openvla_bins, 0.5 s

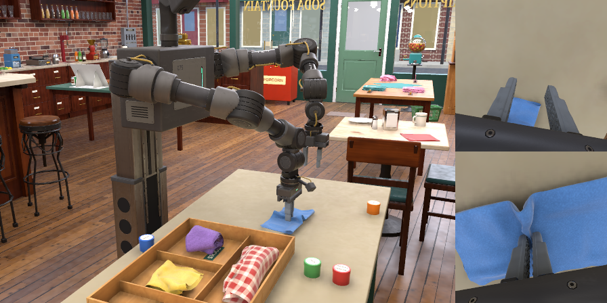R 216 230 1587, 0 96 26, -51 23 -83, 6. L 325 45 1737, 0 96 27, 88 13 -45, 40. Base. Camera 657, 0 -96 -26

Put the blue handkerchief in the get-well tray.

128 120 125 128 128 128 10 128 128 128 128 128 128 92 128 128 128
